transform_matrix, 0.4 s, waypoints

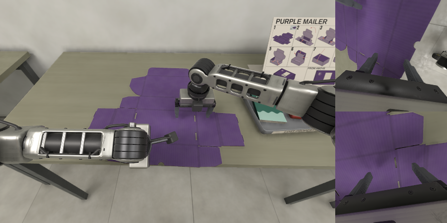R 502 -96 43, 7 0 -100, 0 -100 0, 110. L 359 72 55, 45 0 -89, -89 0 -45, 72. Base. Head 0 50. Camera 118 1 515, 65 0 -76, 0 -100 0
right matrix: 0.997 0.005 0.071 0.502 0.005 -1.000 0.001 -0.096 0.071 -0.001 -0.997 0.043; gripper: 0.110
left matrix: -0.002 -0.892 0.452 0.359 -1.000 0.002 -0.001 0.072 0.000 -0.452 -0.892 0.055; gripper: 0.072
base: 0.000 0.000 0.000
head: 0.001 0.869

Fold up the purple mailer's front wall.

right matrix: 0.997 0.004 0.075 0.502 0.004 -1.000 0.003 -0.097 0.075 -0.002 -0.997 0.042
left matrix: -0.002 -0.926 0.377 0.310 -1.000 0.002 -0.001 0.033 0.000 -0.377 -0.926 0.055
